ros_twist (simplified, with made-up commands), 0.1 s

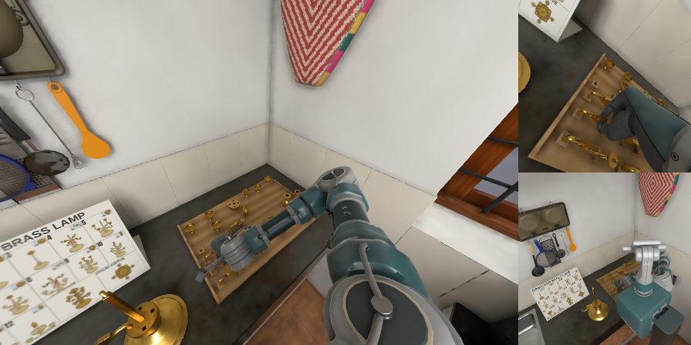R 437 -151 61, 0 0 -100, 100 -2 0, 0, tips 15 36 124, 16 55 126, 7 44 66, -10 40 59, -21 40 53. Base. Head -40 38. Camera 120 -60 701, 60 -51 -62, -64 -77 0

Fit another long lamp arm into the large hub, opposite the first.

twist: {linear: {x: -0.002, y: 0.001, z: 0.055}, angular: {x: 0.00, y: 0.00, z: 0.00}}
gripper: {position: 0.000}
thumb: {thumb_x: 0.000, thumb_y: 0.000, thumb_z: 0.000}
index: {index_x: 0.000, index_y: 0.000, index_z: 0.000}
middle: {middle_x: 0.000, middle_y: 0.000, middle_z: -0.009}
ring: {ring_x: 0.000, ring_y: 0.000, ring_z: 0.000}
little: {little_x: 0.000, little_y: 0.000, little_z: 0.000}
cmd_vel: {linear: {x: 0.000, y: 0.000}, angular: {z: 0.00}}
head: {pan: 0.00, tilt: 0.00}
